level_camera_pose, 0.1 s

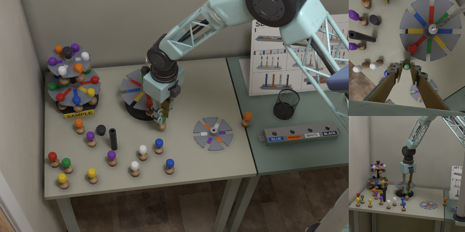R 20 1412 975, 0 100 0, 64 0 77, 28. Camera 2296, 4 82 57, 100 -5 0
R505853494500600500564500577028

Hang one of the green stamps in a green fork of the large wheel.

R511849502500600500564500577026
